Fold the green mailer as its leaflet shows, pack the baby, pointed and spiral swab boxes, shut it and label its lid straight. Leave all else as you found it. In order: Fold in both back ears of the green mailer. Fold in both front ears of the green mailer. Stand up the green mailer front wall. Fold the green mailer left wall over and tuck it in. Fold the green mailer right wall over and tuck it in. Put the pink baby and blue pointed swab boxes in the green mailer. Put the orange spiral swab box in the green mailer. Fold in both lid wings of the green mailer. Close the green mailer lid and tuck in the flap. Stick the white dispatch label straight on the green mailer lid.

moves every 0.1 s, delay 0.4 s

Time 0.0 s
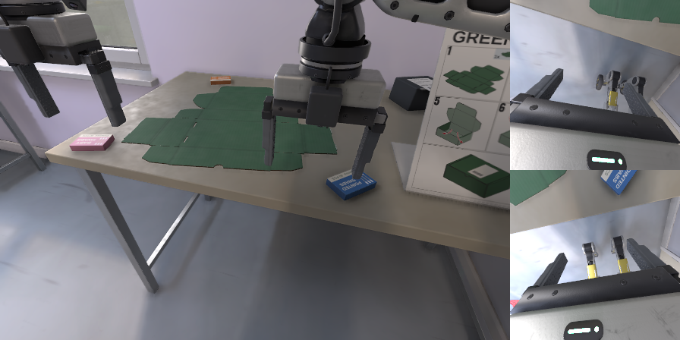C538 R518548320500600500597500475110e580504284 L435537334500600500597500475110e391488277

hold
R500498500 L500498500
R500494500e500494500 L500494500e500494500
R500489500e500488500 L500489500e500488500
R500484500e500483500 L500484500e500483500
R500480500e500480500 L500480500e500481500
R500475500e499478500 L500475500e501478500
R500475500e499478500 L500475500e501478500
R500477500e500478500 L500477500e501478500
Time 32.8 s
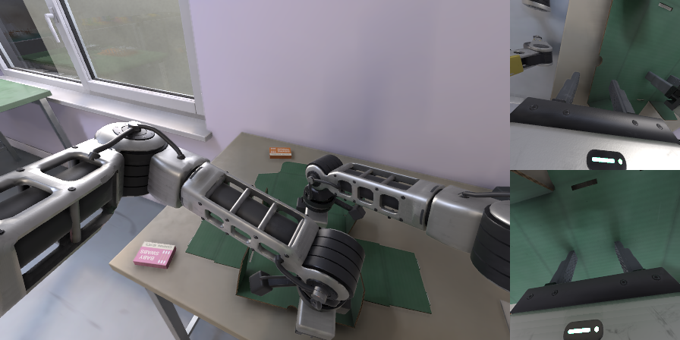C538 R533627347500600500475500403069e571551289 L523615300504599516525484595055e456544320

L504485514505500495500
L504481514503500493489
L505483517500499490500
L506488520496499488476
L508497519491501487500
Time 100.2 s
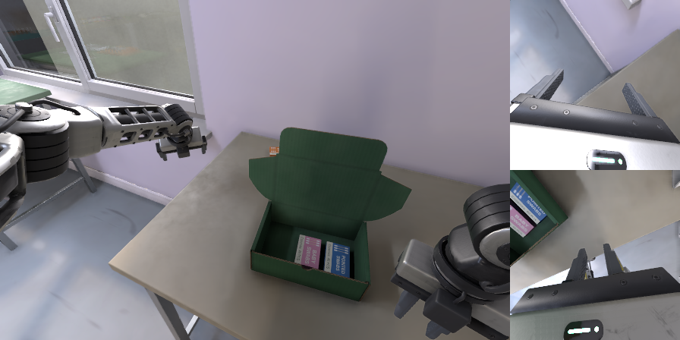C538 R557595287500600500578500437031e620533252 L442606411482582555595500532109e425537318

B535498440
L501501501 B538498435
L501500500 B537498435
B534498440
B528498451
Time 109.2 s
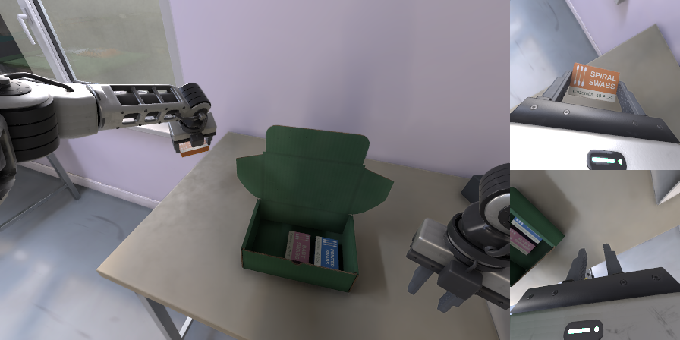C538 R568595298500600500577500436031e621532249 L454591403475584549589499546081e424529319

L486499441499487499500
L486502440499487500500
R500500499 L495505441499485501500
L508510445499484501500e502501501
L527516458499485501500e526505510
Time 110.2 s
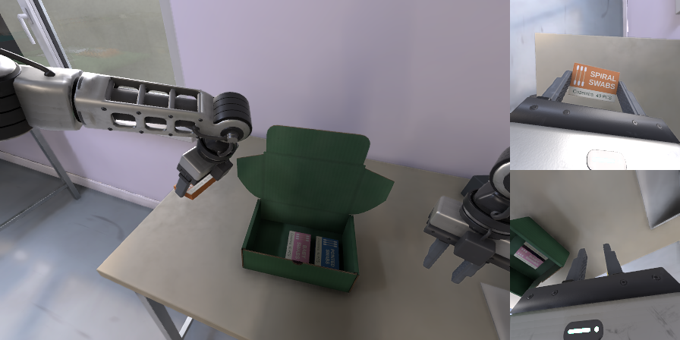C538 R579594307500600500577500436031e621532249 L467585352455585528553500585081e422521318

L554521488501489501500
L550519489501490501500
L531513493501494500500
L511505498501498500500
hold
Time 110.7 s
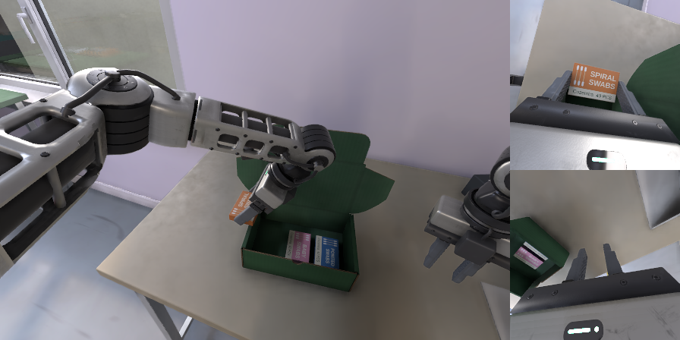C538 R579594307500600500577500436031e621532249 L496597344446582517531501595081e455528321

hold
hold
hold
hold
L500499501
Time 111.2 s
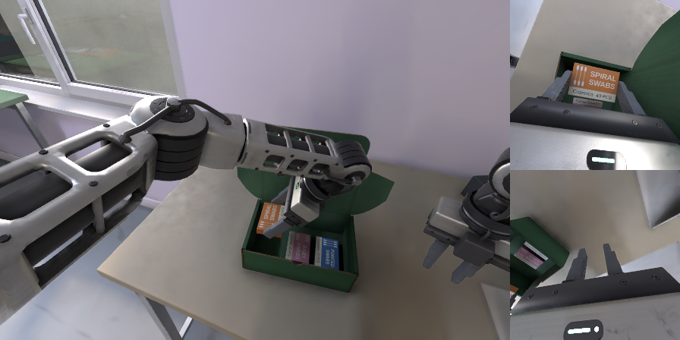C538 R579595307500600500577500436031e621532249 L507602342444582514524500597081e472534317

hold
L500500501
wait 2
L500514500
L500527500
L500533500
L501532500
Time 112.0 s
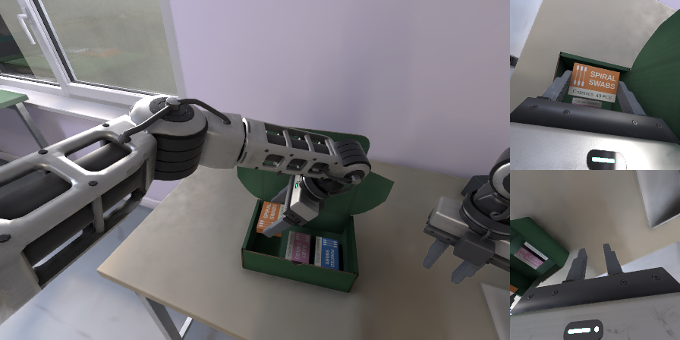C538 R579595307500600500577500436031e621532249 L507602342444582514524500597081e472534317

L500531500
L500527500
L500521500
L501514500500500499510
L501507499
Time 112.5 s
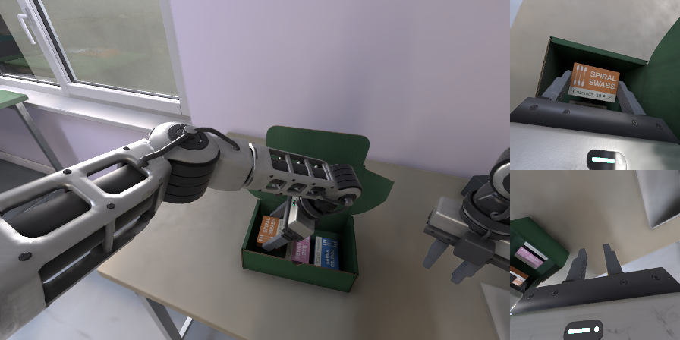C538 R579595307500600500577500436031e621532249 L507616342444582513524500597081e474542315

L500502500500500500500
hold
hold
hold
hold
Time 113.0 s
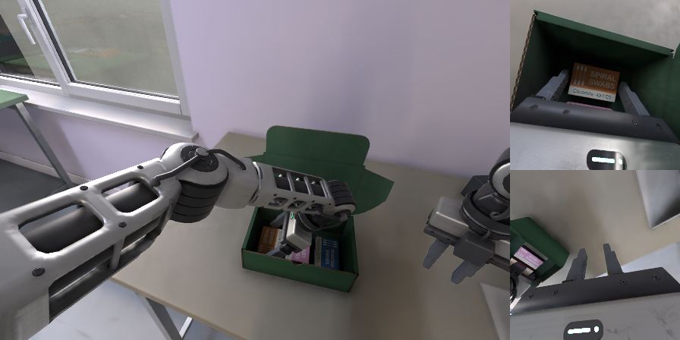C538 R579595307500600500577500436031e621532249 L507625342445582513523500597091e477548312

hold
R499483512500512501500 L500489500
R497466525500525503500 L500478500
R495460531499529503500 L500469501
R495463531499529503503 L500465500
R493469533499530503500 L499462500
R490477537499530503500 L497461500499500499492
R487486541499529502500 L483464503498500495500
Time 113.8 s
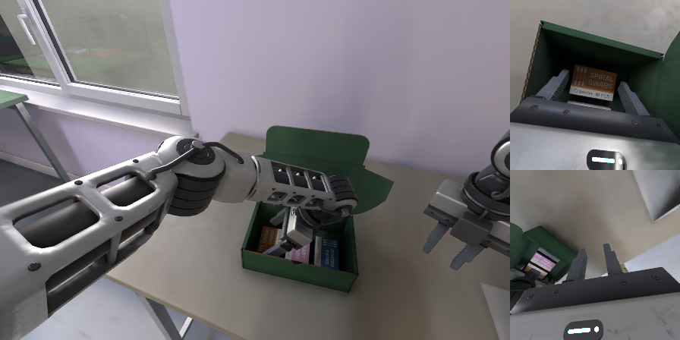C538 R578588312498600500564501423031e620530252 L507620342444582514524500597091e475545313

R485493544498529502500 L468468506497500490492
R483497546498529503500 L461469507496499487500
R483501544499527502500 L460470507496499486491
R490511527499517499500 L461470506496499487500
R497520509500506497496 L462469507496500487489
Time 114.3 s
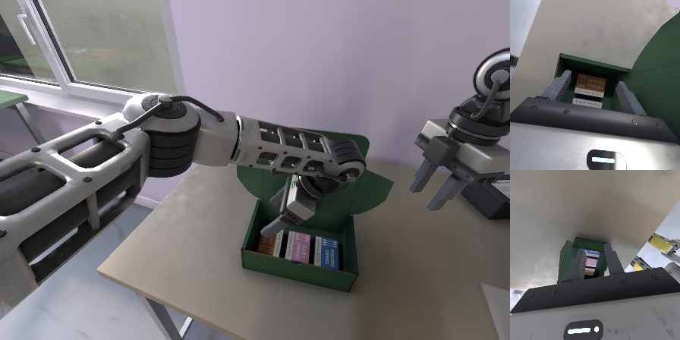C538 R573573331493600500514501401034e610524267 L504600343447584513524500597083e466532319

R501525501500501496500 L465467511496500485500
R501524499500500496500 L472468517495500483489
R500515500 L495477527494500482500
L520486535495499482491
L537494537496499484500
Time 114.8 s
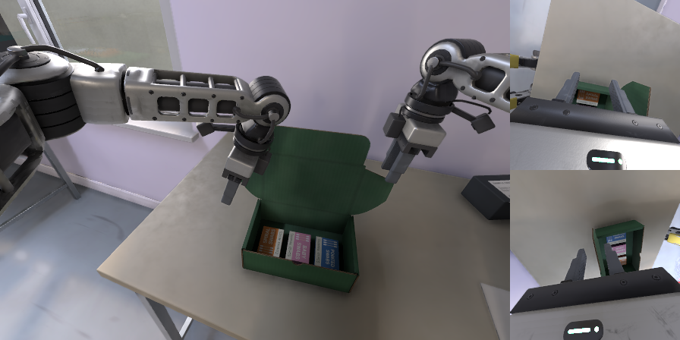C538 R567576348492600500476498403032e596525280 L483583346470595507524501597055e432522320

L539500534497500487500
L525511521
L509520507500500500495
L501525501501500504500
R500500500500500500492 L500524499501500504492
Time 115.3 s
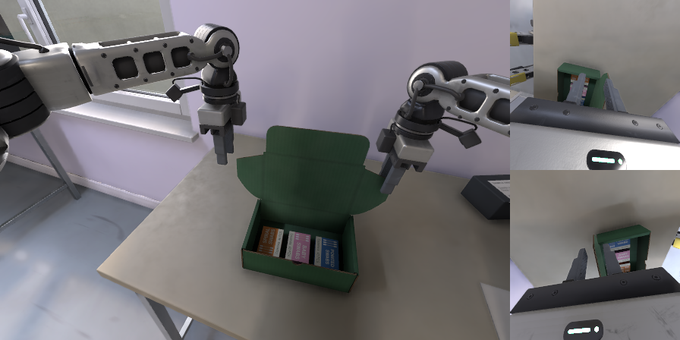C538 R567583348495600500476499403030e595528281 L485572362503600497523502597035e426521319

R500500500 L500515499
L500505500501500501500
hold
R500500500500500500478 L500499500500500500478
hold
